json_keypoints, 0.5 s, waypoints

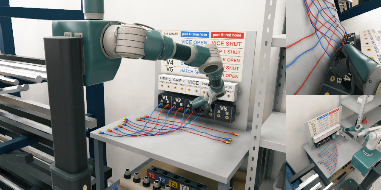R 688 -153 68, 49 5 -87, -11 99 -1, 0, tips 19 40 106, 19 51 107, 6 45 63, -10 43 56, -22 42 51. Base. Camera -651 -737 562, 78 57 -26, 59 -81 0
{"arm": {"points": [629.9, -158.0, 173.0, 689.3, -162.6, 68.4, 687.1, -142.7, 68.2], "thumb": [18.6, 40.1, 105.7], "index": [19.3, 51.3, 107.3], "middle": [6.5, 45.1, 62.6], "ring": [-10.5, 43.1, 55.8], "little": [-21.8, 41.5, 50.6]}, "base": [0.0, 0.0, 0.000]}

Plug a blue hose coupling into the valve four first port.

{"arm": {"points": [628.9, -156.9, 174.4, 689.0, -166.6, 70.0, 686.1, -137.9, 69.6], "thumb": [17.1, 29.1, 107.1], "index": [17.6, 63.7, 107.7], "middle": [6.5, 43.7, 73.6], "ring": [-10.3, 40.2, 65.4], "little": [-21.3, 39.5, 57.4]}, "base": [0.5, 0.1, 0.001]}
